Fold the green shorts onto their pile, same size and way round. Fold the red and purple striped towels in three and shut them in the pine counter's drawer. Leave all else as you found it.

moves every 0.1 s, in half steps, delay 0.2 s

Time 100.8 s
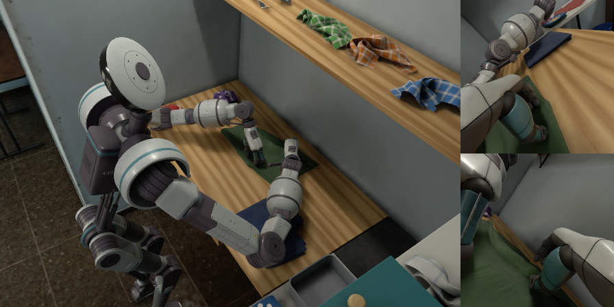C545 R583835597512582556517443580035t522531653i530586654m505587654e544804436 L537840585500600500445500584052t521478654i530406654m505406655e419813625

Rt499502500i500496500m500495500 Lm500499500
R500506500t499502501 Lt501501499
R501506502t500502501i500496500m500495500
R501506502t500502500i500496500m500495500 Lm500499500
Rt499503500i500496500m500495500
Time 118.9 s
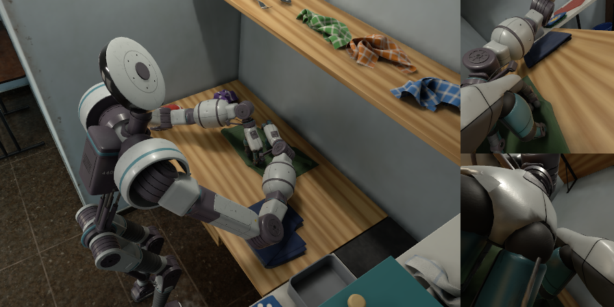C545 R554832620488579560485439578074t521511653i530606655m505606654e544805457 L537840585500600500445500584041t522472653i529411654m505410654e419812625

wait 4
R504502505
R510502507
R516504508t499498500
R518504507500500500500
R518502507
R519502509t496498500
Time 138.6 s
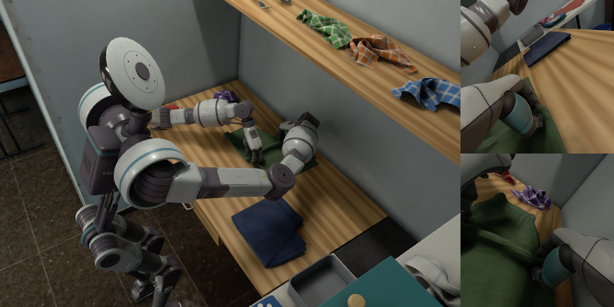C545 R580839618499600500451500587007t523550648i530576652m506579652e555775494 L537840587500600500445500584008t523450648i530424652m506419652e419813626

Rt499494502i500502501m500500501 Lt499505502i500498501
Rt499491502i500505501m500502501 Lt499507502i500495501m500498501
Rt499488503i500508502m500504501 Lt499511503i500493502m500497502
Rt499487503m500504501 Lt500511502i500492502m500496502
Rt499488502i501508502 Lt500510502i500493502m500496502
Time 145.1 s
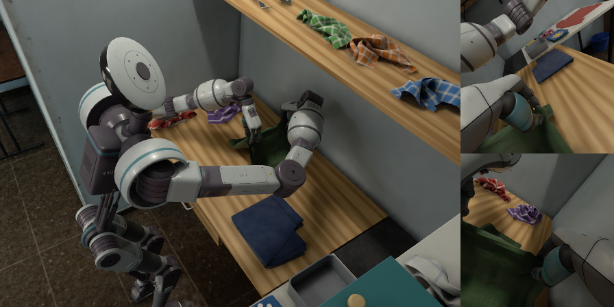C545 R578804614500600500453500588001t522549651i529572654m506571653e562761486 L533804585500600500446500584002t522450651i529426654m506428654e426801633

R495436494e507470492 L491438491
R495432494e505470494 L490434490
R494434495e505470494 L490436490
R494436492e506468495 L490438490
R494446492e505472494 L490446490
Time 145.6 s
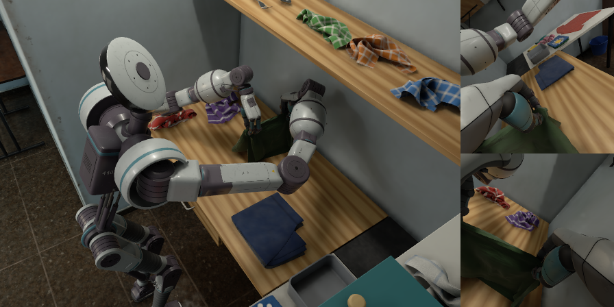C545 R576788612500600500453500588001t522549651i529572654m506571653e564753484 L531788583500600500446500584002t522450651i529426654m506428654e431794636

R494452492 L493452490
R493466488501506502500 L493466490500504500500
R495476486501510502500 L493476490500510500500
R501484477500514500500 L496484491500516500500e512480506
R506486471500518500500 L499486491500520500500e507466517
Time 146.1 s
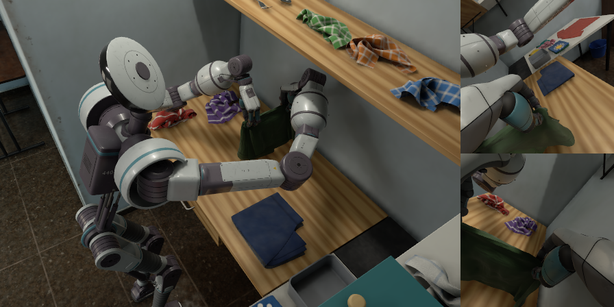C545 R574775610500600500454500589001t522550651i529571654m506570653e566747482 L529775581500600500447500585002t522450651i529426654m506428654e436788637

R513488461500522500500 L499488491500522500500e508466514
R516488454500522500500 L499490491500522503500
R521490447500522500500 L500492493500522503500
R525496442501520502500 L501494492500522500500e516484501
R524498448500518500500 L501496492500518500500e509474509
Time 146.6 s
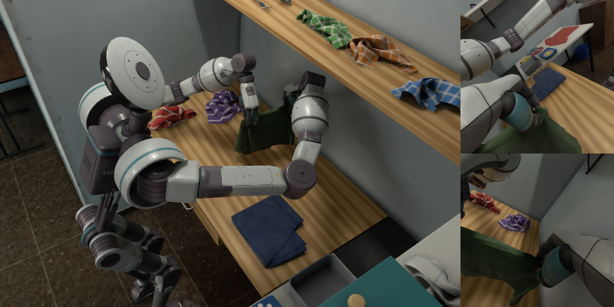C545 R576771601500600500470500595001t522550651i529571654m506570653e568745470 L528771579500600500463500593002t523450651i529426654m506428654e439782639

R518496457500514500500 L501496494500514500500e504474512
R510496476500508500500 L499498498500510500500
R506500491
hold
hold
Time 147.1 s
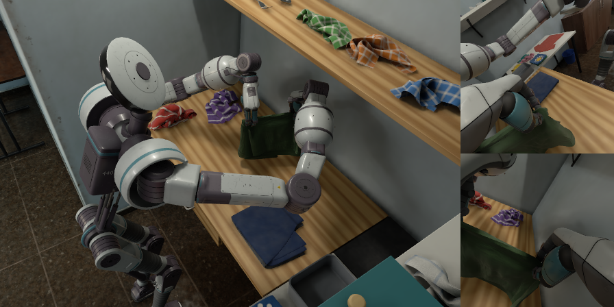C545 R580770589500600501484499599001t522550651i529571654m506570653e569746456 L529770577500600501478499597002t523450652i529426654m506428654e442777641

L499500498
hold
hold
hold
hold
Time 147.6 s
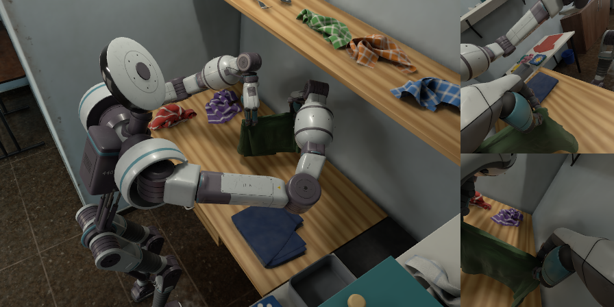C545 R580770589500600500484500599001t522550651i529571654m506570653e569746456 L529770577500600501478499598002t523450652i529426654m506428654e442777641

hold
hold
hold
hold
hold
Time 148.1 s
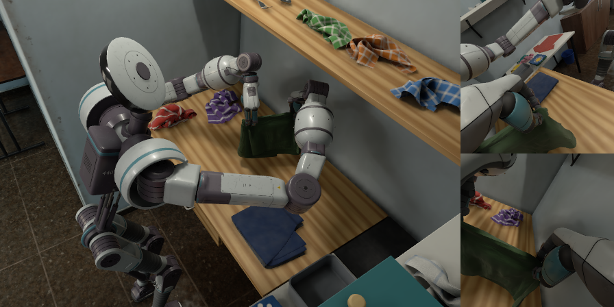C545 R580770589500600500484500599001t522550651i529571654m506570653e569746456 L529770577500600501478499598002t523450652i529426654m506428654e442777641

hold
hold
hold
hold
hold
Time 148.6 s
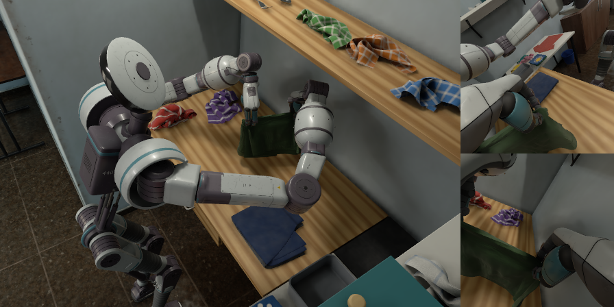C545 R580770589500600500484500599001t522550651i529571654m506570653e569746456 L529770577500600501478499598002t523450652i529426654m506428654e442777641

hold
hold
hold
hold
hold
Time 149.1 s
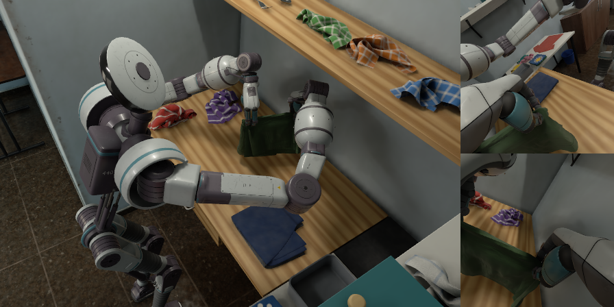C545 R580770589500600500484500599001t522550651i529571654m506570653e569746456 L529770577500600501478499598002t523450652i529426654m506428654e442777641

hold
hold
hold
hold
hold
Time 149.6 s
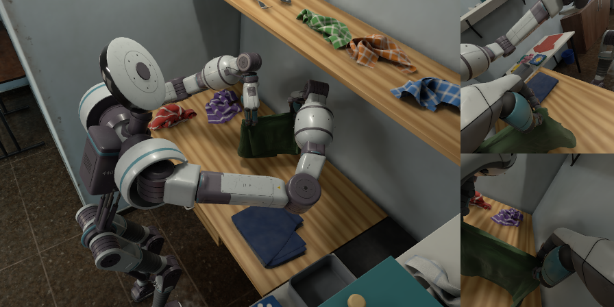C545 R580770589500600500484500599001t522550651i529571654m506570653e569746456 L529770577500600501478499598002t523450652i529426654m506428654e442777641

hold
hold
hold
hold
hold
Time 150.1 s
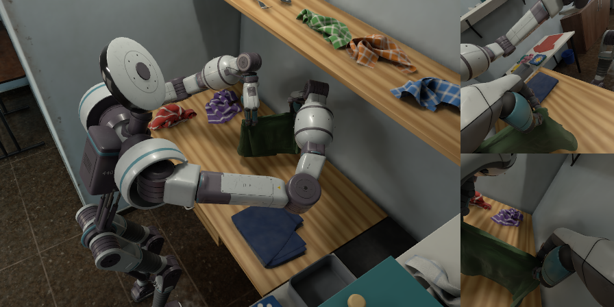C545 R580770589500600500484500599001t522550651i529571654m506570653e569746456 L529770577500600501478499598002t523450652i529426654m506428654e442777641

hold
hold
hold
hold
hold
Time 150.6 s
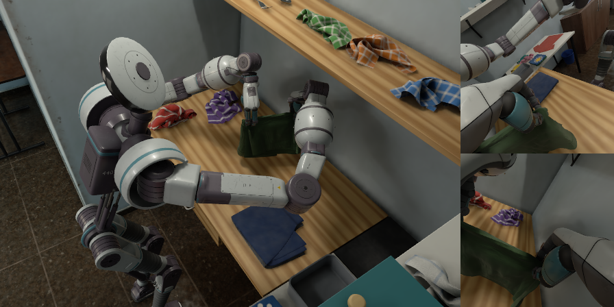C545 R580770589500600500484500599001t522550651i529571654m506570653e569746456 L529770577500600501478499598002t523450652i529426654m506428654e442777641

R503498500
R509498491502504499500 L503500498501504502500
R513498481502508499500 L510500493503508500500
R518498467502514499500e501494460 L517500490504512499500e518472501
R522498459503516500500e499494451 L522498489506516501500e520454507
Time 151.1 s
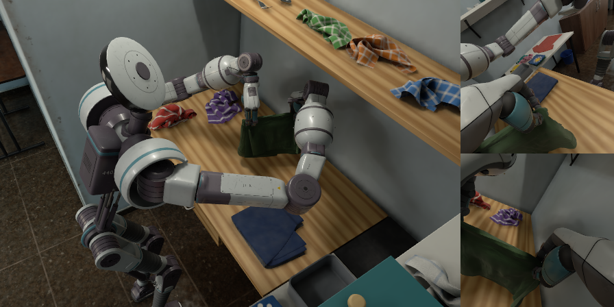C545 R581770588500600501486499599001t521550651i529571654m506570653e569746455 L529770577500600501480499598002t523450652i529426654m506428654e443777640

R524496455503518500500 L520496490506518501500e527462500
R520500456502518499500 L522500489506518501500e533476491
R521500457502518499500 L523500491507518500500e531468495
R521498457503518500500 L523498491507518500500e529456499
R520498456503518500500 L523498491506518501500e528462494
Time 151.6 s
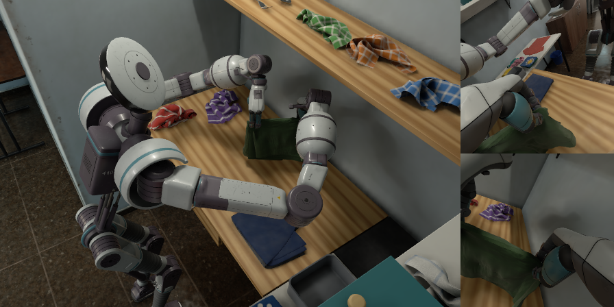C545 R587770577501600503502497600001t521550651i529571654m506570653e569745443 L535770574500600506496494600002t523450652i529426654m506428654e450769640

R520498456502518499500 L523498488504518499500e528462494
R523498456502518499500 L523498488506520498500e526456496
R521498457503516500500 L520498490507518500500e527462493
R517496465503514500500 L517496493506514501500e523470491
R511500475500510500500 L512500493503512500500e515476494
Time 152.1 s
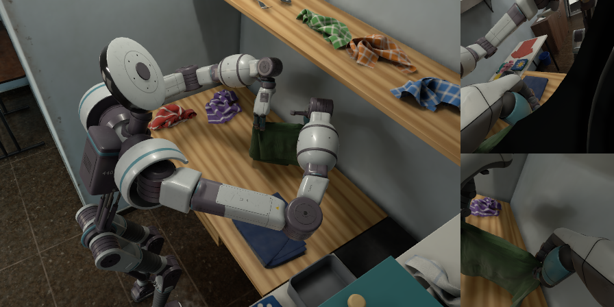C545 R592770565501600505519495598001t521550651i529571654m506570653e567745430 L541770572502599512513488598001t523450652i529427654m506429654e457758638

R508498487 L508498497
R502500496500502500500
hold
hold
R500498500
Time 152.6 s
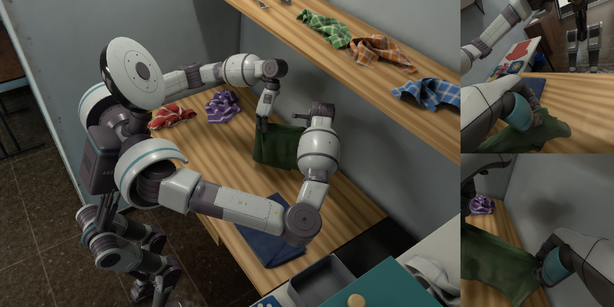C545 R595770561501600505525495597001t521550651i529571654m506570653e565744424 L544770571502599513520487597001t523450652i529427654m506429654e461753637

B499499500
B494495500
B487488500
L496498495 B479481500
B473474500
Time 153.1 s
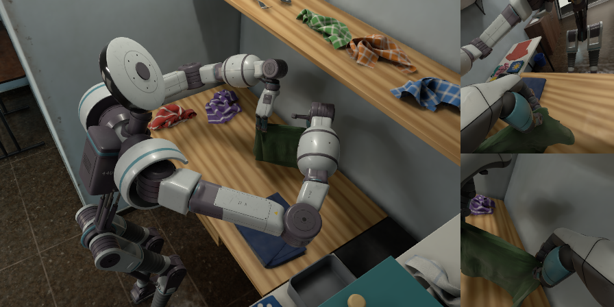C545 R595770560501600505525495597001t521550651i529571654m506570653e565744423 L544770570502599513520487597001t523450652i529427654m506429654e461753636

B468470500
B465467500
B464467500
B465467500
B468470500
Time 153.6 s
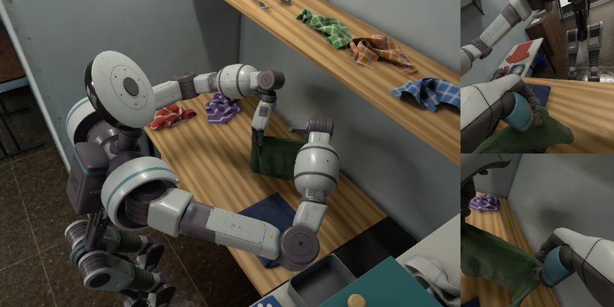C545 R590770540501600505525495597001t521550651i529571654m506570653e561744403 L539770550503599513520487597001t523450652i529427654m506429654e456753616

B472474500
B477479499
B484485499
B491492500
hold
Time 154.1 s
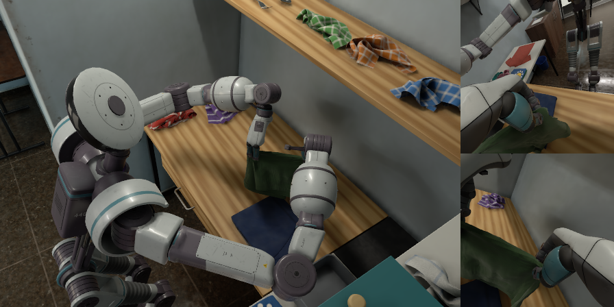C545 R584770515501600506525494597001t521550651i529571654m506570653e555744381 L534770526503599514520486597001t523450652i529427654m506429654e451753594

hold
hold
hold
hold
hold
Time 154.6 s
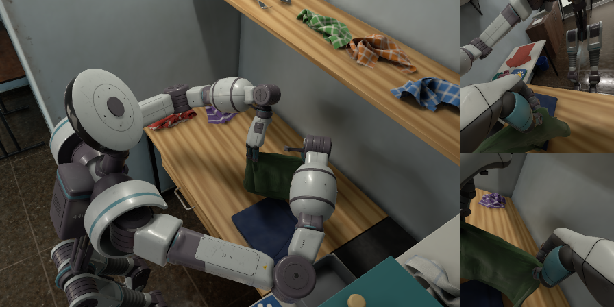C545 R584770515501600505525495597001t521550651i529571654m506570653e555744378 L533770526502599513520487597001t523450652i529427654m506429654e451753591

hold
hold
hold
hold
hold
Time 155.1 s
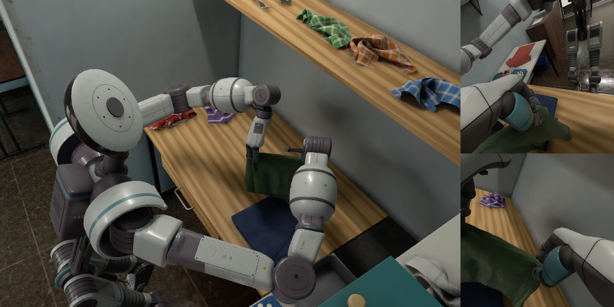C545 R584770515501600505525495597001t521550651i529571654m506570653e555744378 L533770525503599513520487597001t523450652i529427654m506429654e451753591

hold
hold
R500500500 L500500500
hold
hold
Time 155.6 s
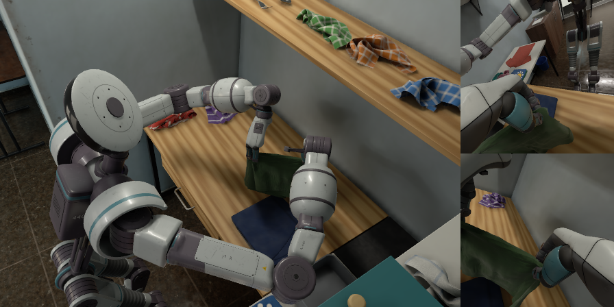C545 R584770515501600505525494597001t521550651i529571654m506570653e555744378 L533770525503599513520487597001t523450652i529427654m506429654e451753591

hold
hold
hold
hold
hold
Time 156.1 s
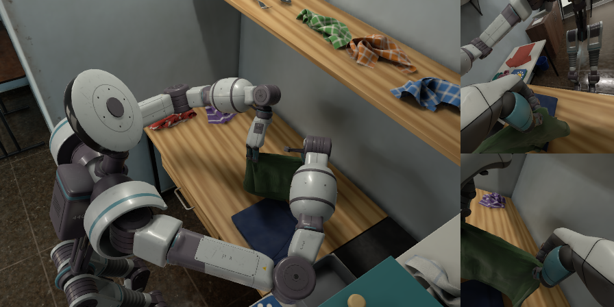C545 R584770515501600505525495597001t521550651i529571654m506570653e555744378 L533770525503599513520487597001t523450652i529427654m506429654e451753591

hold
hold
hold
hold
hold
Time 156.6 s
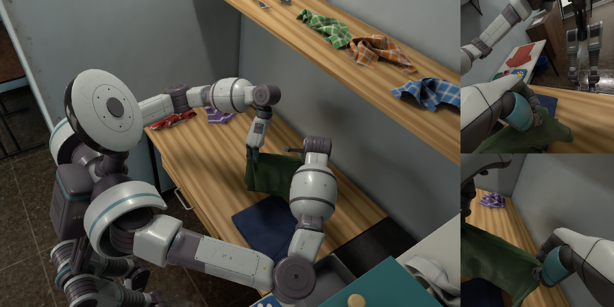C545 R584770515501600505525495597001t521550651i529571654m506570653e555744378 L533770525503599513520487597001t523450652i529427654m506429654e451753591

hold
hold
hold
hold
hold
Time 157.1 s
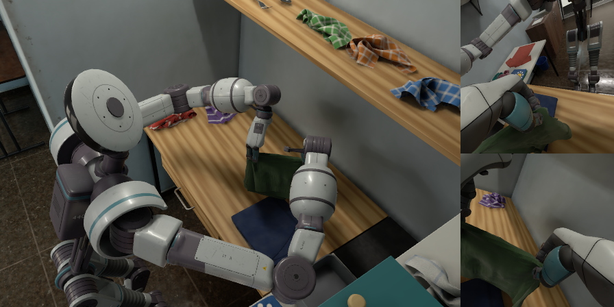C545 R584770515501600505525495597001t521550651i529571654m506570653e555744378 L533770525503599513520487597001t523450652i529427654m506429654e451753591

hold
hold
hold
hold
hold
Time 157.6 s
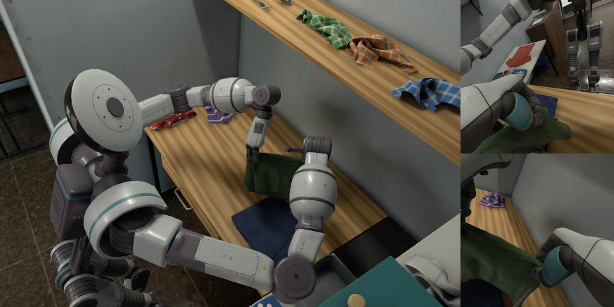C545 R584770515501600505525495597001t521550651i529571654m506570653e555744378 L533770525503599513520487597001t523450652i529427654m506429654e451753591

hold
hold
hold
hold
hold
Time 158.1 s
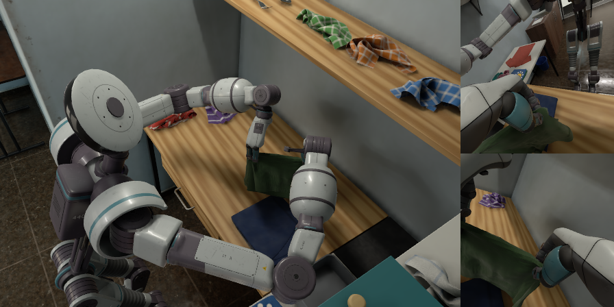C545 R584770515501600505525495597001t521550651i529571654m506570653e555744378 L533770525503599513520487597001t523450652i529427654m506429654e451753591

hold
hold
hold
hold
hold
hold
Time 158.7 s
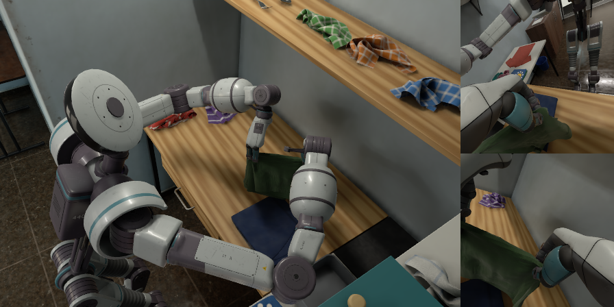C545 R584770515501600505525495597001t521550651i529571654m506570653e555744378 L533770525503599513520487597001t523450652i529427654m506429654e451753591

hold
hold
hold
hold
hold
hold
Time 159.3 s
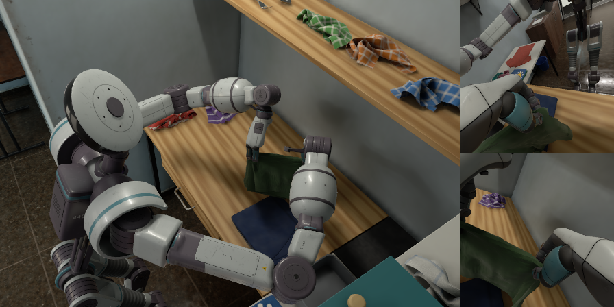C545 R584770515501600505525495597001t521550651i529571654m506570653e555744378 L533770525503599513520487597001t523450652i529427654m506429654e451753591

hold
R513498491502502499500 L521498505502504499500
R527498480502506499500 L547498510503510498500e532478479
R541498468502508499500 L571498513506516495500e544448475
R549500462504510499500 L584496513509518496500e552440467
R549500459504512499500 L582496514509520496500e560452456
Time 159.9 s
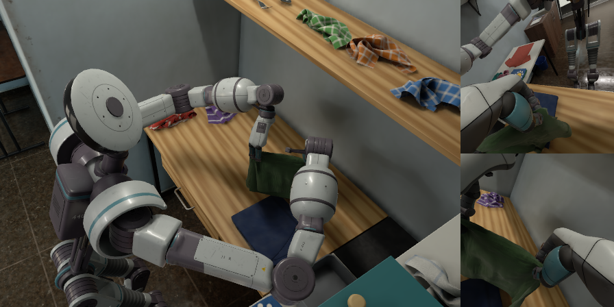C545 R586770513502600506527494596001t521550651i529571654m506570653e554744376 L538770526504599514523486596001t524450652i529426654m506429654e454751589

R546498461503512498500 L577496511508522494500e553464454
R541496465503510498500 L570496508509520491500e545450460
R536496469505510496500 L565496507510520493500e537434463
R535498470505512496500 L559496506510520493500e535434462
R532498469503512498500 L554498503510522493500e533454461
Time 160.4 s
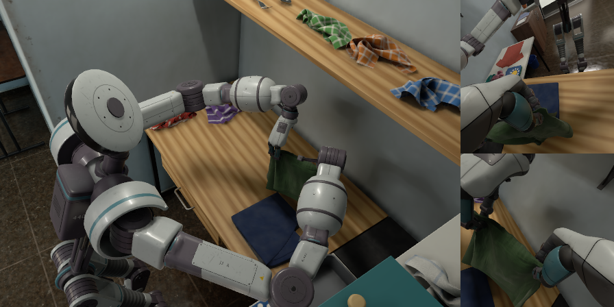C545 R599770503504600509536490593000t521550651i529571654m506570653e552744369 L560770529511598519539478589001t524450652i529427654m506429654e468738578

R529498472503510498500 L550496501510522493500e534472458
R526500474503510498500 L544500500510520493500e529482462
R524498478503512498500 L537498500510520493500
R519498479503512498500 L532498499510520493500
R515498479503510498500 L526498498510520493500
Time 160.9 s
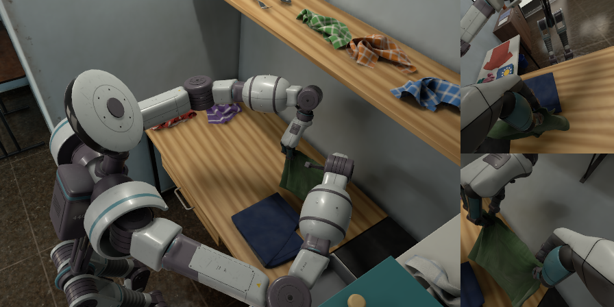C545 R608769495507599512545486588000t520550651i529571654m506570653e550744363 L574770531520595524554469578001t524450652i529427654m506429654e477727567

R513498481505510496500 L523498498508520494500
R510500483505512496500 L518500497508520494500
R507500482503512498500 L513500498510520493500
R504498485503510498500 L509498499510520493500
R501498487503510498500 L504498499508520494500
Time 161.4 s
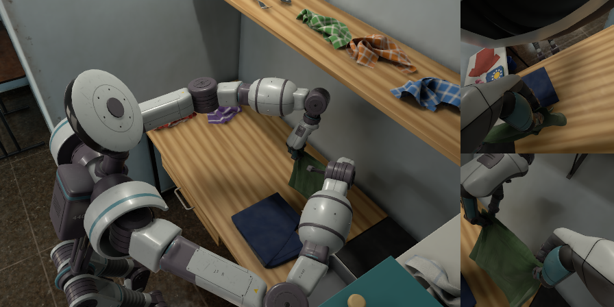C545 R612769490510598515554482582000t521550651i529571654m506570653e547744358 L582770530530592526566461564001t524449652i529427654m506429654e482724560

R496502488505508496500 L499502498508516494500
R493506488506506495500 L494506495506510495500
R483514483506504495500 L485516489505504494500
R475524479507500492500 L475526483505502494500e480508530
R468536474507500492500 L465536479505500494500
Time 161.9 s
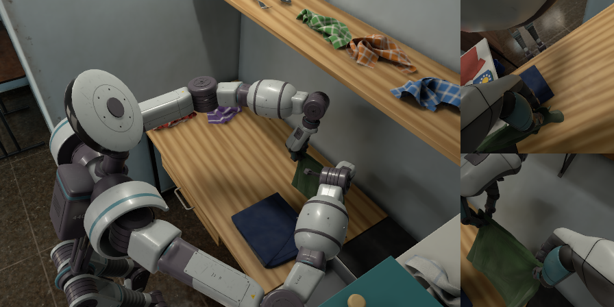C545 R612770487514597518560477577000t521550651i529571654m506570653e545745353 L583770529539588527573452550001t524449652i529427654m506429654e481723561

R464540471508500494500 L461538474505498494500
R462542471508500494500 L458544473504498495500
R466540473510500493500 L461540474504500495500
R465536476510500493500 L464536477504500495500
R466534478507500492500 L464534481502500496500
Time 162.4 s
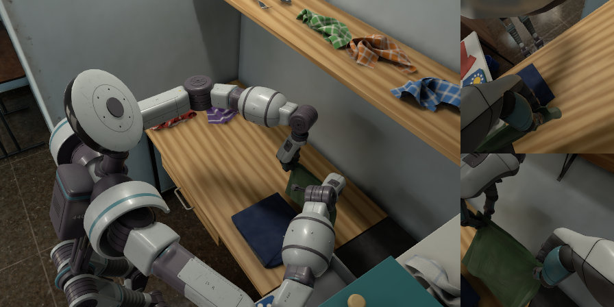C545 R604779481520595525559468574000t521550651i529571654m506570653e537746341 L575779523545584531569445547001t524450652i529427654m506429654e476728569

R466534480507502492500 L465536483502500496500e481514521
R466534480508502494500 L465534483504500495500
R466534480508502494500 L464534484504498495500
R464534481508502494500 L463534483502498496500
R464534481508502494500 L463534483502500496500
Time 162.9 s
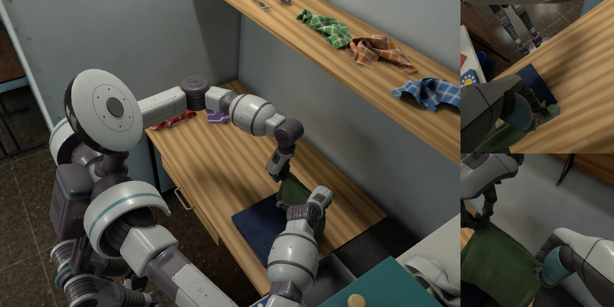C545 R595788476527591532557459571000t521550651i529571654m506570653e529746330 L566788518550580534567440544001t524449652i529427654m506429654e472733574

R464534481510502493500 L464534484504500495500
R464534481509502491500 L464534484504500495500
R464534481507502492500 L463532483502500496500
R465534483508502494500 L463532483502500496500e487512512
R465532483508504494500 L464532484504498495500e490512510
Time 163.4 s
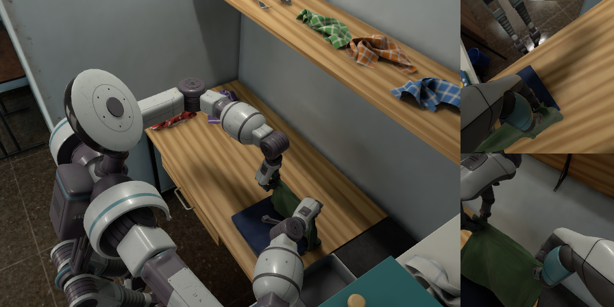C545 R586797471533586538556449566000t521550651i529571654m506570653e522745323 L557797514554576536563435542001t524449652i529427654m506429654e468738578

R463532483507506492500 L465532483504498495500e489530508
R463532483507506492500 L463532483502500496500e489536505
R465532483507506492500 L464530484502500496500
R464532484507506492500 L465530483502500496500
R463532483507506492500 L463532483503500498500
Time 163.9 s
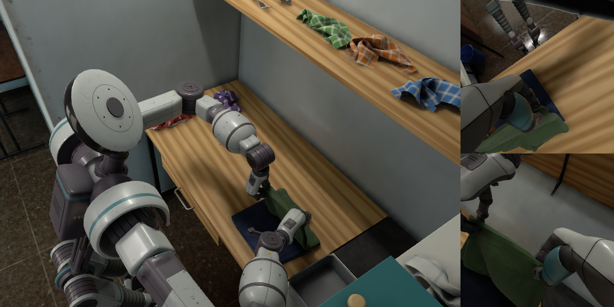C545 R576806467540581543555441559000t521550651i529571654m506570653e518745319 L547806509557572538560431541001t524449652i529427654m506429654e465744581

R463530483507506492500 L463530483505500496500
R463530483507506492500 L464528481504500495500
R464532481505506494500 L464530481502500496500
R464532481505506494500 L464530481502500496500
R464530481507506492500e498512501 L465530479
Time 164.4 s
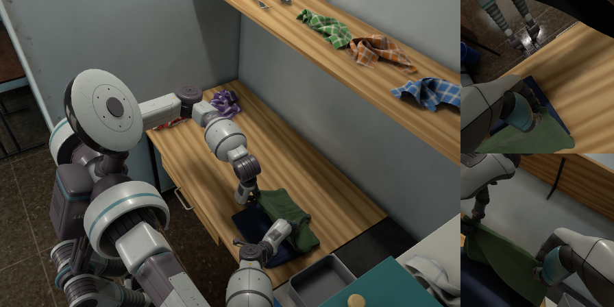C545 R567814462548575546554434552000t521550651i529571654m506570653e515747317 L538814505560569541557427538001t524449652i529427654m506429654e463749582

R465530479507506492500 L465528479503500498500
R465528479507508492500 L465526479m500508496
R464530477505508494500 L465526476502500499500
R464528477505508494500 L465528476500500497500
R471522481505506494500 L471522481
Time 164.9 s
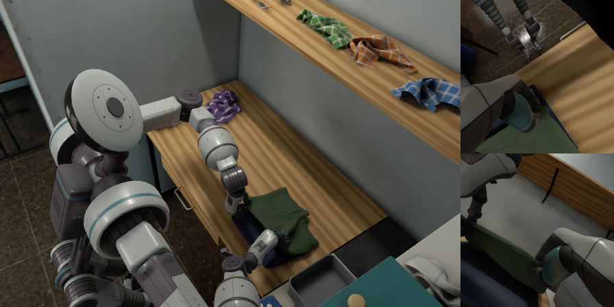C545 R557821457556568547552427544000t521550651i529571654m506570653e514750317 L529821499562566542555425537001t524449652i529427654m506429654e462754581

R478518486502504496500 L478516486502500499500
R490510493500504497500
R498504497500502500500 L496502498
hold
hold
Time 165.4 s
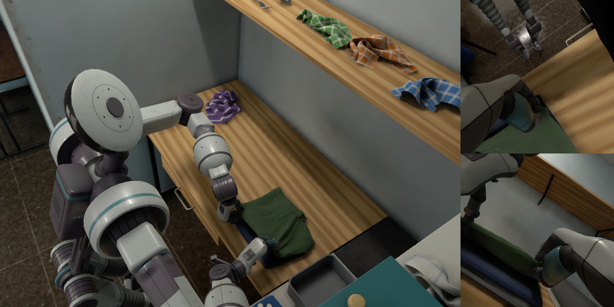C545 R551826452562564546551423539000t520550651i529571654m506570653e513755317 L522827495563564543553423536001t524449652i529427654m506429654e462759580

hold
hold
hold
R499498498
hold
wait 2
